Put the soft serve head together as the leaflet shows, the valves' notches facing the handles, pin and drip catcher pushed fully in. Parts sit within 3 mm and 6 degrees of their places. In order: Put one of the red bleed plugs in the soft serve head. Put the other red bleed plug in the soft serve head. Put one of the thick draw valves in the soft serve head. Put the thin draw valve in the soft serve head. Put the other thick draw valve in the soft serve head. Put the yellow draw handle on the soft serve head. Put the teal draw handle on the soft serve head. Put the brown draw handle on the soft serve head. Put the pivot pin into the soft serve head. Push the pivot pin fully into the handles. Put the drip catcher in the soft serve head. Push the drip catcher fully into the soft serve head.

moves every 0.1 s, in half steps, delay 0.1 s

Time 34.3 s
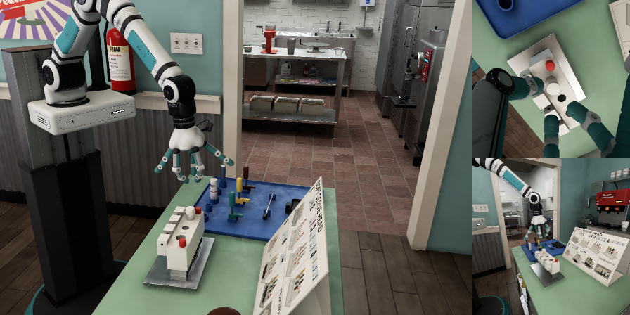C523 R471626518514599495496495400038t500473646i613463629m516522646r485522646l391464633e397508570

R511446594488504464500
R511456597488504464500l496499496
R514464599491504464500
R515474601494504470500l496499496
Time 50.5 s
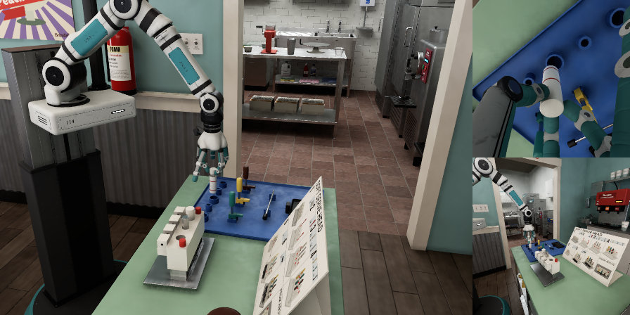C523 R482652581501600500596499474021t500483646i600468639m511515646r489516646l400467639e415514595

R482442410501524501500i495501503l507502504
R480450406501526501500i495501503
R482456405500526500500i495502503
R480458403497526500500l503501501
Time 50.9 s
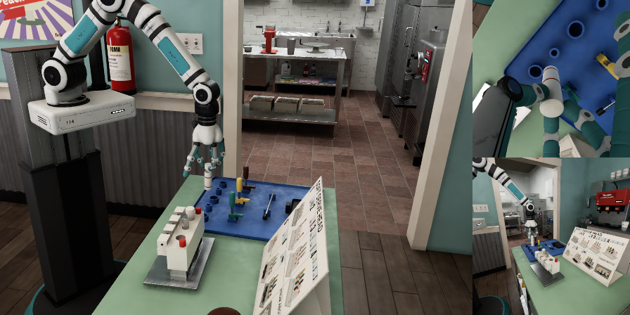C523 R479640561500600501590500457021t500483646i595469643m511515646r489516646l407469643e408509588

R479462402499526501500l503501501
R481462400500526500500
R481462400500526500500i498500501l502501501
R481460400499528501500
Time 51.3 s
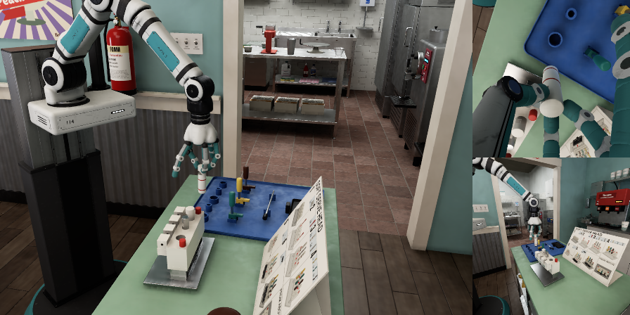C523 R475632540501600501580500440021t500483646i593470644m511515646r489516646l410471645e404508580

R479460402499528501500
R479462402499526499500
R479462402499526499500
R481462400500526500500
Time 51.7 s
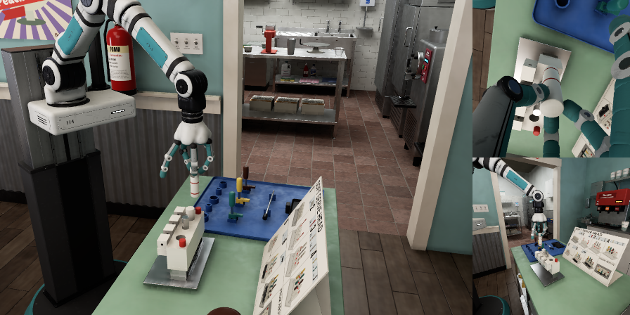C523 R471624518501600500566500425021t500483646i591470645m511515646r489516646l411471645e400509572

R481466400500528500500
R481474400499528501500
R480492403497526500500
R482514407499524499500
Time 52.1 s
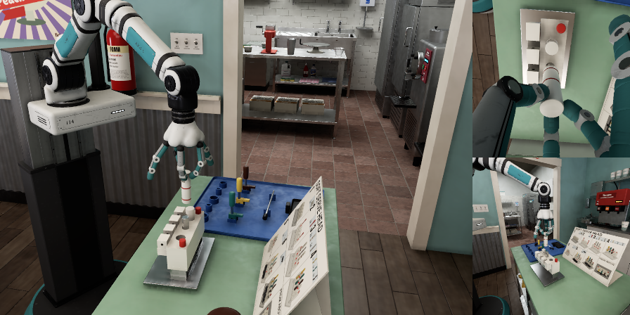C523 R468618497500600500549500413021t500483646i591470645m511515646r489516646l411471645e399514562

R485544429500520500500
R490564454500512500500
R494560479499506499500
R495542494
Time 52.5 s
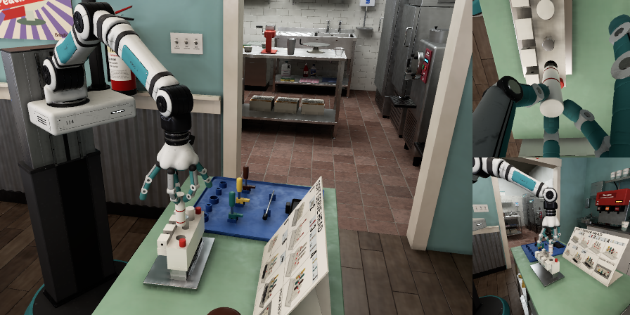C523 R466629483500600501538501407021t500483646i591470645m511515646r489516646l411471645e401525553

R496520501
hold
R499498501
hold
hold
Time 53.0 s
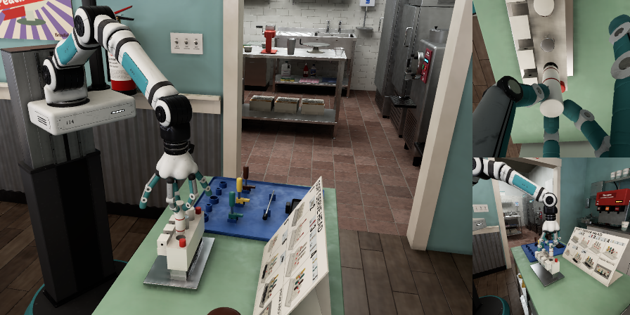C523 R466633483501600500538500407021t500483646i591470645m511515646r489516646l411471645e402528551

hold
R496508501497500500500t500512494m492490493r507490493
R494516503
R496516504
R497514500499500499500
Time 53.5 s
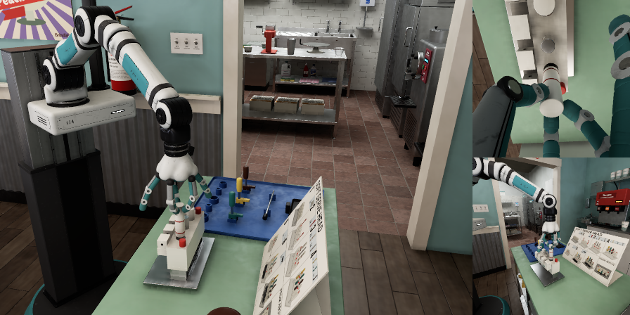C523 R465635483500600499538499407021t500482646i591470645m511515646r489515646l411471645e402528551

R497516500
R496522501
R496544501
R497566500t500514493m493491495r506492496
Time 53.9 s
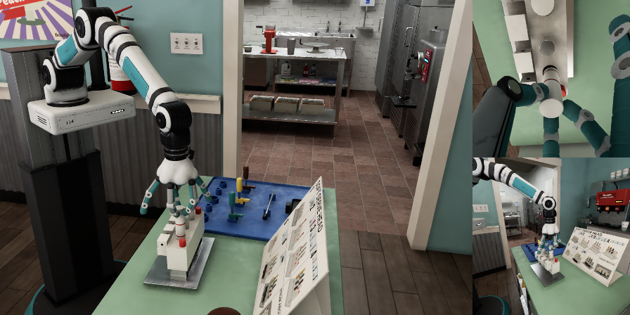C523 R465638483501600498538498407020t500482646i591470645m511514645r489514645l411471645e403529551

R497562500
R496538501
R494522503
R497514503
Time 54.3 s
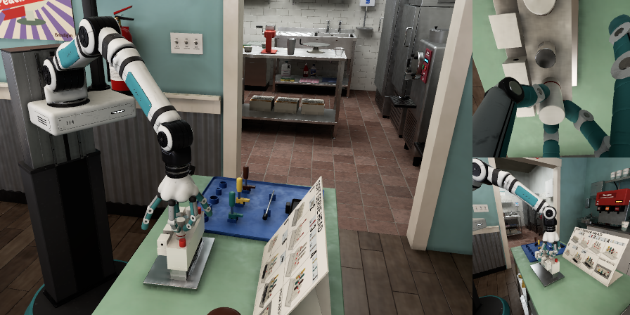C523 R465650483501600498538498407019t500484646i591470645m510515645r490514645l411471645e405535549

Rt500510494m495491495r505493496
hold
Rr504494496
Rm496492496r504494497
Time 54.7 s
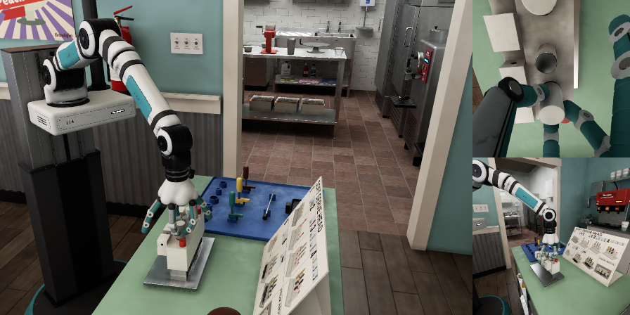C523 R465652483501600498538498407019t500483646i591470645m510515645r490514645l411471645e405536548

R496500501m496491495
R496504501
R497510503
R499514501
R499512501
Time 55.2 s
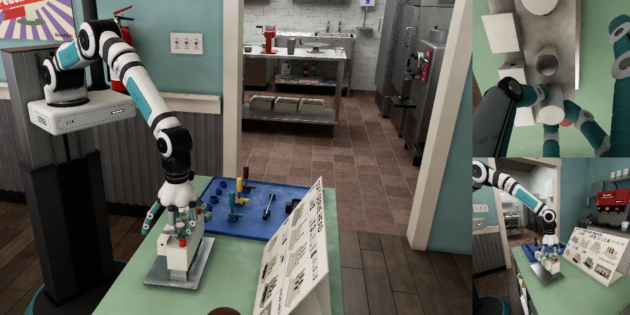C523 R465654483501600498538498407019t500483646i591470645m511515645r490514645l411471645e405536548

R497506503
hold
hold
Rt500511494r505493496
R499498501500500500500
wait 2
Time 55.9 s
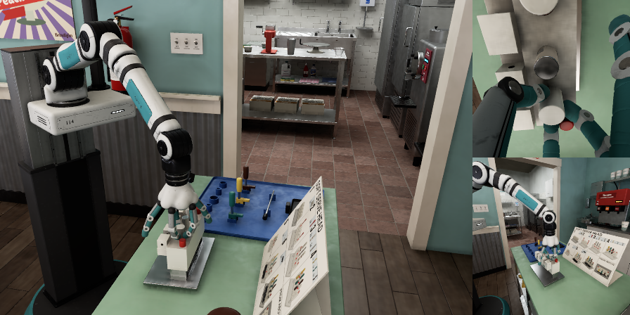C523 R465655483501600498538497407019t500483646i591470645m511515645r490514645l411471645e406537548

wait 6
Rt500505497m498496498r502497498
Rt500499500m500500501r500500501
Rm500501500r500501500
Rm501501500r500501500
Rt500499500r500501499
Rm501501499r499501499
Rt500495500m503503500r497503500
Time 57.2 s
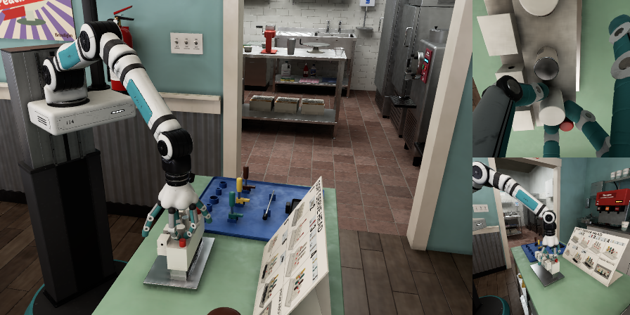C523 R465655483501600498538498407023t500481646i591470645m512517646r489516645l411471645e406537548

Rt500496500m503503500r497503500
Rm502502500r498502500
Rt500497500i510497494m500501500r499501500l489496494
R497488500i513496492m500501501r499501501l484495491
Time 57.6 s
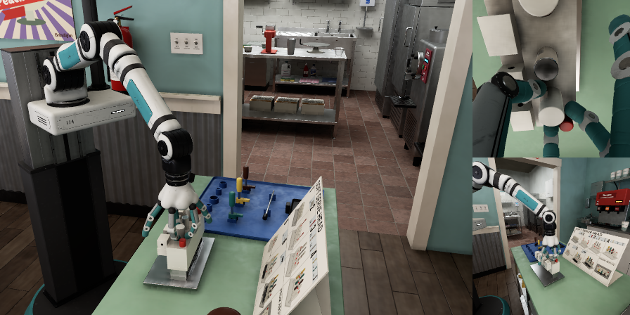C523 R465655483501600498538498407031t500477646i591470645m514519645r486519645l411471645e406538548

R497472500i513496492l482494489
R497456503500498500500i511497492r499502501l488496491
R498446507i508498493l491497492
R502436523500486497500i506498495
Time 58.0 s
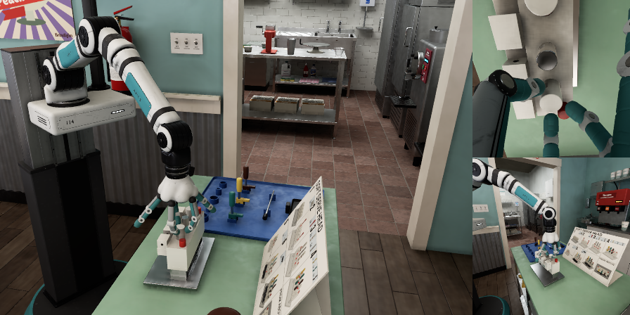C523 R465648483501600498538498408034t500475646i607465635m515520646r485520646l393465634e405534549

R510428546496470493500i505498495l496499496
R516426567493456490500
R521432581492448488500
R523438586489442488500
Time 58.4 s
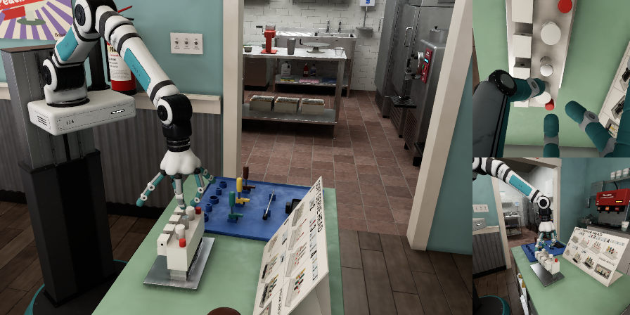C523 R468634494508600495560492420034t500475646i612464630m514520646r485521646l388464629e401521557

R524444590488438487500l499500500
R525448591485438487500
R524452593483438488500
R524452593480438491500
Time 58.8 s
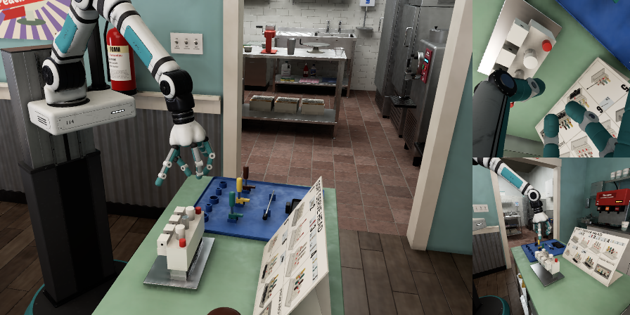C523 R475622514520597491587478456034t500475646i612463629m514520646r485521646l387463629e395506571

R525450591478440491500
R525450591478440491500
R524452593476440492500
R524452593473442492500
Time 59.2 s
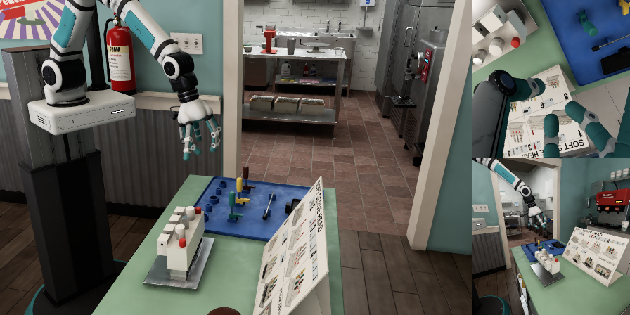C523 R481612534532594486595468504034t500475646i612463629m514520646r485521646l387464629e389497584

R524450593471442492500
R525450591469442493500
R525452591469444493500
R525452591468446495500
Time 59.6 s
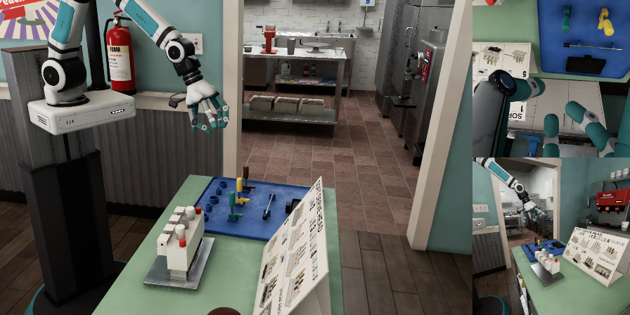C523 R487601554544588482581470550034t500475646i612463629m514520646r485521646l387464629e381491595

R525452591463446496500
R525454591463448496500
R527458587463450496500
R525470570469460496500
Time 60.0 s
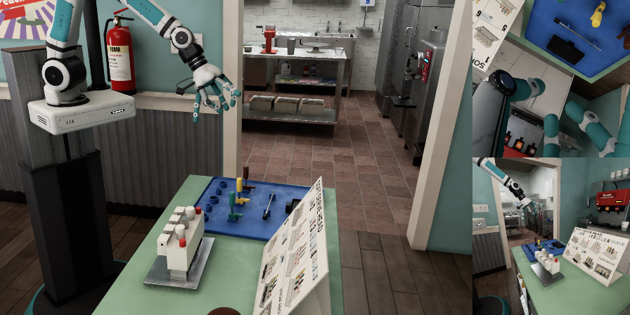C523 R494591573554581478553487584034t500475646i612463629m514520646r485521646l387464629e374488602

R521484546479472498500
R513494523487484498500
hold
R497498500
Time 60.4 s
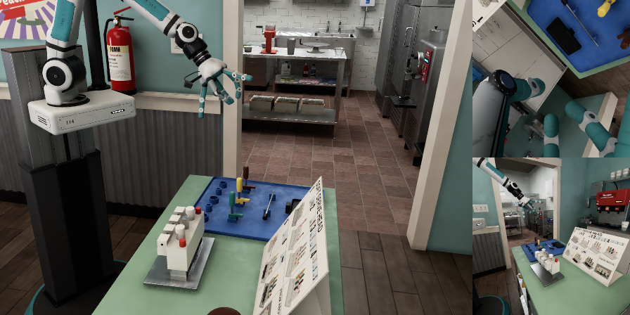C523 R498589582560577477537500593034t500475646i612463629m514520646r485521646l387464629e374488605

hold
hold
R497500500
R497508500e503510500
R497516500e501520501
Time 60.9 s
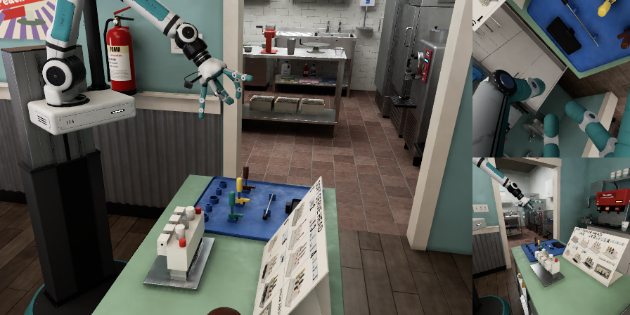C523 R498589582560577477537499593034t500475646i612463629m514520646r485521646l387464629e374488605

R497524500e500530500
R497532500e500536500
R496542498e503542500
R496548498e506544500
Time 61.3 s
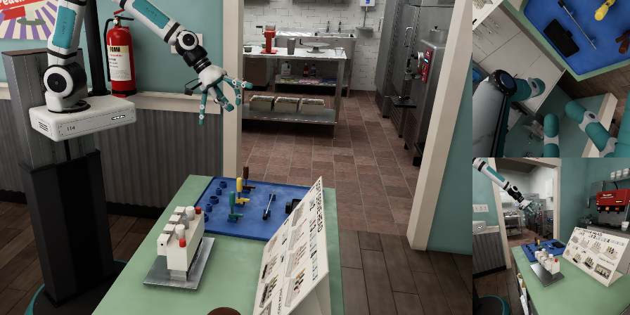C523 R498596582560577477537499593034t500475646i612463629m514520646r485521646l387464629e374494605

R497548500e507544499
R497542500e506542500
R497538500e503540500
R497536500e500540500
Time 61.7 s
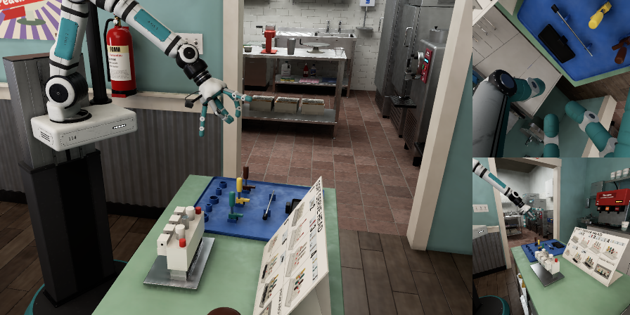C523 R498606582560577477537500593034t500475646i612463629m514520646r485521646l387464629e374503605

R497538500e501542501
R497538500e503542500
R497538500e503540500
R497536500e501540501
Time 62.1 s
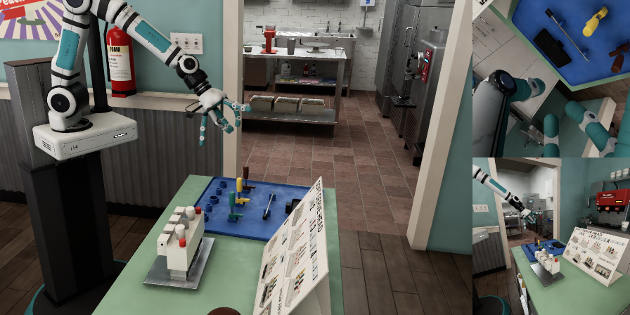C523 R498615582560577477537499593034t500475646i612463629m514520646r485521646l387464629e375511605

R497538500e503542500
R497538500e501542501
R497538500e500542500
R497538500e500542500
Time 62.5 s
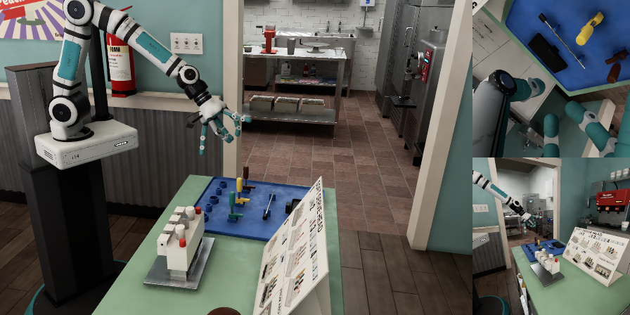C523 R498624582560577477537499593034t500475646i612463629m514520646r485521646l387464629e375520605

R497540500e503542500
R497538500e503542500
R496538498e503542500
R496536498e500540500
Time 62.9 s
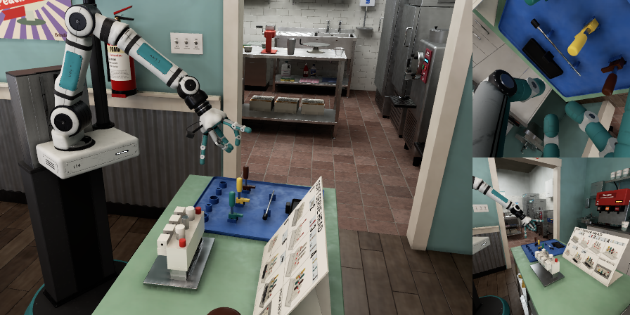C523 R498633582560577477537499593034t500475646i612463629m514520646r485521646l387464629e375529605

R497536500e500540500
R497538500e503542500
R497538500e503542500
R499538499e503542500
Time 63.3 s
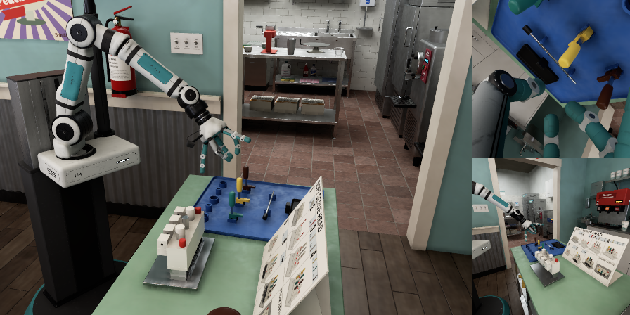C523 R498641582560577477537499593034t500475646i612463629m514520646r485521646l387464629e374538605

R499538499e501542501
R497540500e503542500
R497538500e500540500
R497532500e497540500
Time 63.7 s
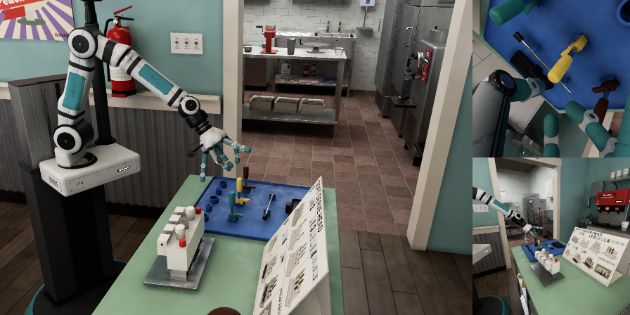C523 R498650582560577477537499593034t500475646i612463629m514520646r485521646l387464629e375547605

R497522500e494536500
R497512500e496524501
hold
hold
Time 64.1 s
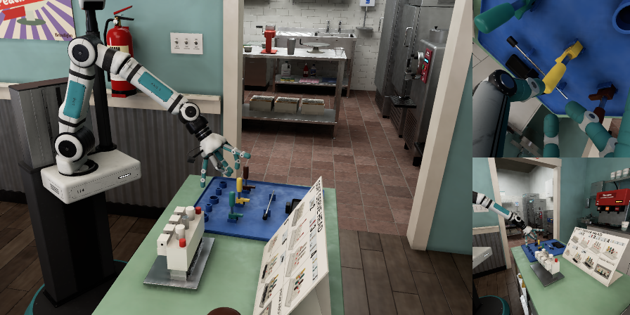C523 R498655582560577477537499593034t500475646i612463629m514520646r485521646l387464629e373554605

hold
hold
hold
R506512495
R514522489
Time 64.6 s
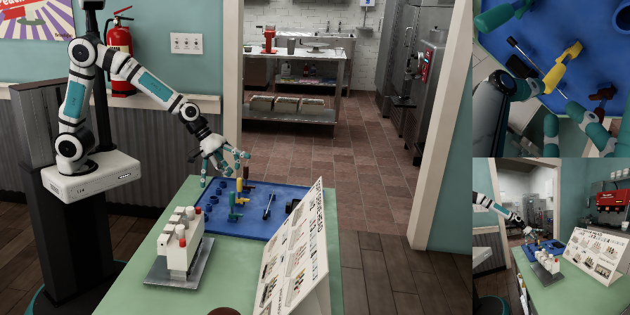C523 R498655582560577477537499593034t500475646i612463629m514520646r485521646l387464629e374554605

R520530486
R522530488
R520528489
R516520493
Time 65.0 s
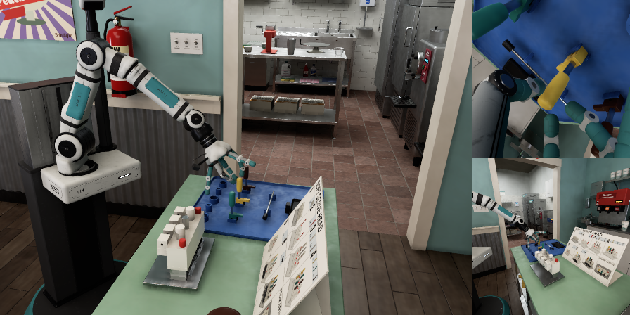C523 R503662579560577477537499593034t500475646i612463629m514520646r485521646l387464629e381556604

R507510496
hold
hold
hold
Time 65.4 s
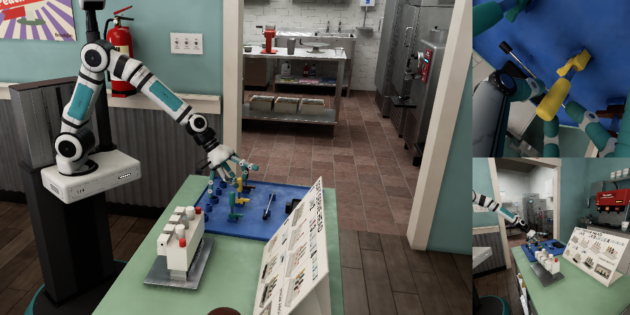C523 R505664579560577477537499593034t500475646i612463629m514520646r485521646l387464629e384558603

Rt500501500m499499500r500499500
Rt500504500m497496500r502496500
Rt500507500m495493500r505494500
Rt500507500m497496500r506492500
Rt500504500m497496500r503496500
Rt500504501m498497500r503496500
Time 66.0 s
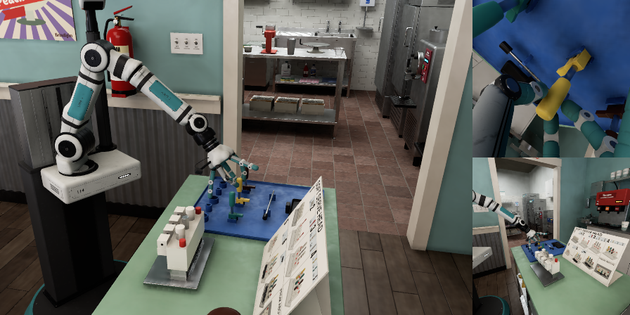C523 R505664579560577477537499593022t500481646i612463629m511515647r489516647l387464629e384558603

Rt500503498i499500501m498497498r502498498l501500500
Rt500506496i495502504m497495496r504495496l504501503
R497496500t500507495i494502505m496494496r504493495l506502505
R497480500i494502505l506502505
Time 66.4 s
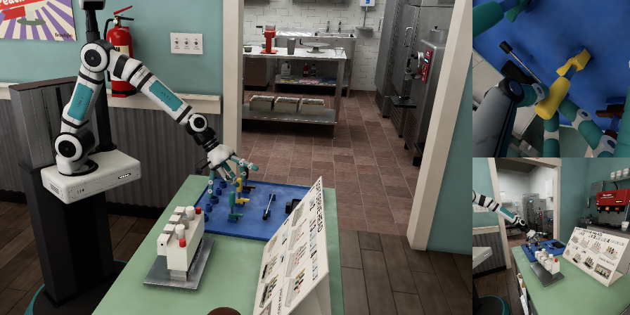C523 R505664579560577477537499593018t500483646i611464630m510513646r490514647l389464631e384558603

R496460498t500508496i494502505l506502505
R482442492499502501500i494502505m496495497l506502505
R465432483t500509495i494502504r504494496l506502504
R443432474i494502504r504493496l506502504
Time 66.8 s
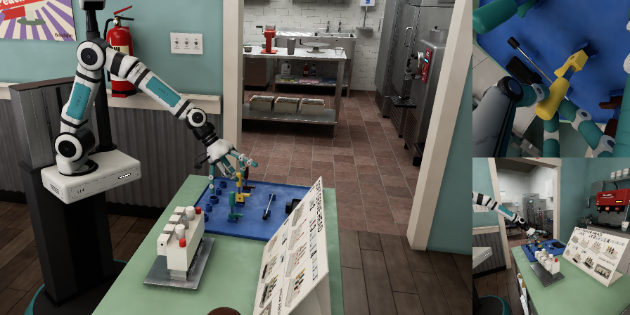C523 R504657578559577476537500593017t500483646i604466636m509513646r490514646l396466636e380556604

R425438464500502500500i494502504m496494496l507502504
R414446458i493502504l507502504
R411454455501504501500i493502504l507502504
R410460453i493502504l507502504
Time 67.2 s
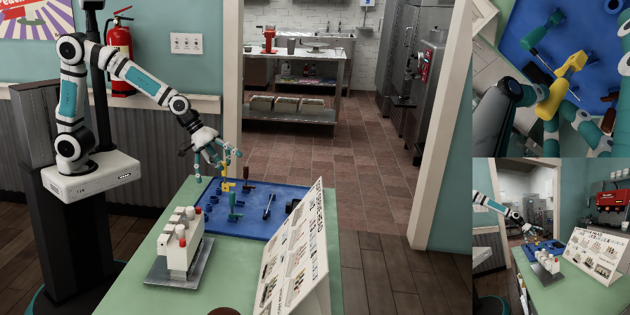C523 R489644571559577475538500592017t500483645i597468641m509513645r490514646l403469641e362552605

R408464449
R411468443499504501500
R416472436
R423476424500504503500
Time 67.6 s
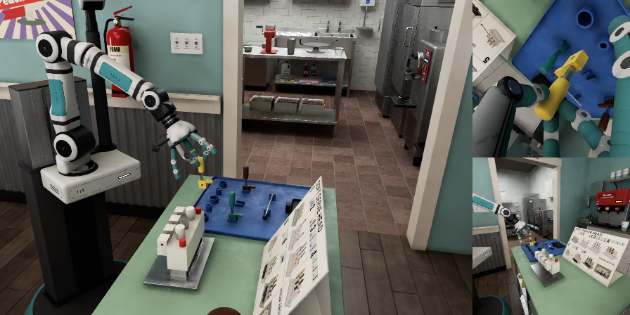C523 R470636560558577474540500592017t500483645i590470645m509513645r490514646l410471645e344551609

R429482416500504503500
R439492409500504503500
R449498402500504503500
R461504397500504503500
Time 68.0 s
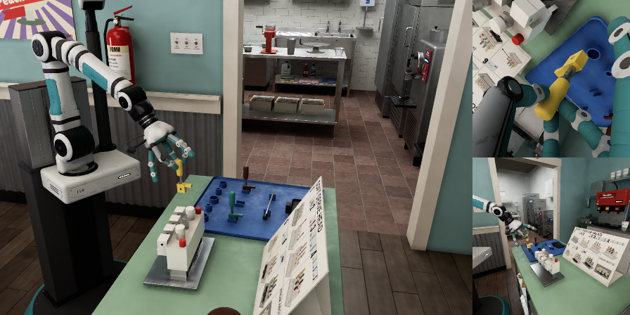C523 R455632543557578473542500591017t500483645i590470645m509513645r490514646l410471645e340552615

R468506396499506501500t500509495i499501500m497494497l501500500
R473510402
R482512413499504501500
R495512439
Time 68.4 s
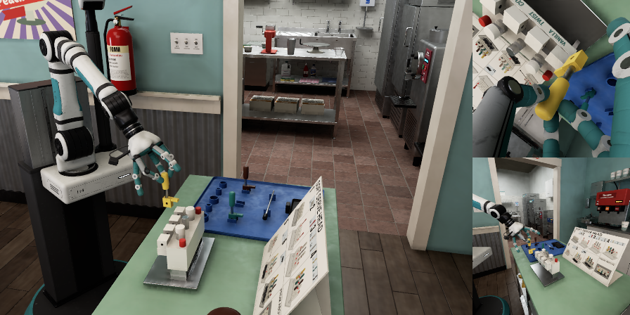C523 R448634521555579472545500589017t500483645i589471645m509513646r490514646l411471645e348551609

R505510465
R506504486
hold
hold
